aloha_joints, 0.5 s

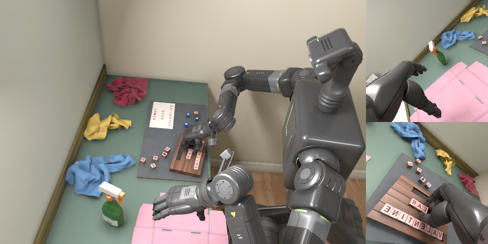R joints 63 32 -83 124 25 -95 86, 413 -67 44, 0 0 -100, 100 -3 0, 8, tips 15 30 124, 16 61 125, 7 45 63, -10 43 56, -22 42 51. L joints 35 68 6 132 73 -103 37, 376 350 276, 0 0 -100, -100 0 0, 96, tips 15 12 123, 21 -106 124, 4 -106 125, -13 -107 122, -28 -104 102. Torso joints 240. Base. Camera 337 762 1014, 10 -71 -70, -97 -22 8
[0.615, 1.189, 0.104, 2.302, 1.269, -1.803, 0.653, 1.00, 0.015, 0.012, 0.123, 0.021, -0.106, 0.124, 0.004, -0.106, 0.125, -0.013, -0.107, 0.122, -0.028, -0.104, 0.102, 1.105, 0.561, -1.443, 2.161, 0.437, -1.659, 1.509, 0.09, 0.015, 0.030, 0.124, 0.016, 0.061, 0.125, 0.007, 0.045, 0.063, -0.010, 0.043, 0.056, -0.022, 0.042, 0.051, 0.240, 0.000, 0.000, 0.000]

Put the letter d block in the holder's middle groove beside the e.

[0.614, 1.189, 0.105, 2.301, 1.269, -1.802, 0.652, 1.00, 0.015, 0.012, 0.123, 0.021, -0.106, 0.124, 0.004, -0.106, 0.125, -0.013, -0.107, 0.122, -0.028, -0.104, 0.102, 1.139, 0.547, -1.396, 2.165, 0.495, -1.707, 1.500, 0.17, 0.015, 0.026, 0.124, 0.015, 0.069, 0.125, 0.007, 0.044, 0.069, -0.010, 0.041, 0.060, -0.021, 0.039, 0.055, 0.240, 0.000, 0.000, 0.000]
